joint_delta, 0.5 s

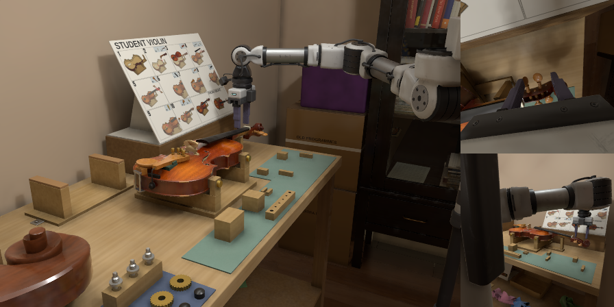R joints 60 98 -94 72 -81 89 -160, 808 -252 98, 0 0 -100, -15 -99 0, 54. Torso joints 626. Base. Camera 362 1058 464, 33 -89 -33, -94 -35 0

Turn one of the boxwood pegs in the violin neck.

R496498498507498496510500 B500500500
